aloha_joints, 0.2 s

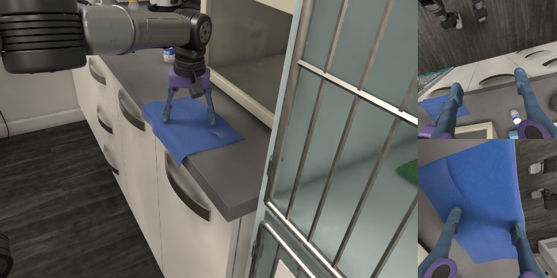R joints 90 11 -109 44 -76 77 154, 656 -156 915, 1 0 -100, -84 54 -1, 96. L joints 94 37 -79 108 97 -102 73, 438 151 1076, 0 0 -100, 0 100 0, 100. Torso joints 258. Camera 350 -750 1322, 43 70 -57, 87 -49 5
[1.642, 0.646, -1.381, 1.891, 1.700, -1.773, 1.266, 1.00, 1.573, 0.188, -1.898, 0.764, -1.332, 1.342, 2.690, 0.96, 0.258]

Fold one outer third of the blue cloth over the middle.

[1.642, 0.645, -1.381, 1.889, 1.700, -1.773, 1.265, 1.00, 1.568, 0.185, -1.899, 0.756, -1.329, 1.347, 2.683, 0.96, 0.258]
